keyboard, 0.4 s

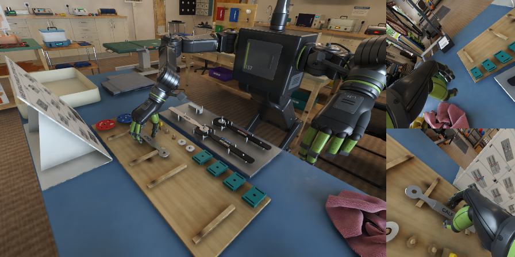R -151 413 568, -3 100 -1, -75 -3 -66, 38, tips 15 20 124, 24 74 126, 7 73 125, -10 40 66, -21 39 59. L 268 260 318, 1 100 -1, 75 0 66, 24, tips 15 -27 125, 24 -67 125, 6 -67 125, -10 -40 66, -21 -39 60. Base. Camera 440, 2 55 84, 100 -4 0

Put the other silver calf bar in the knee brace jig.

R> f1 x9 thumb 0 3 -1 index 0 -4 0 middle 0 -3 0
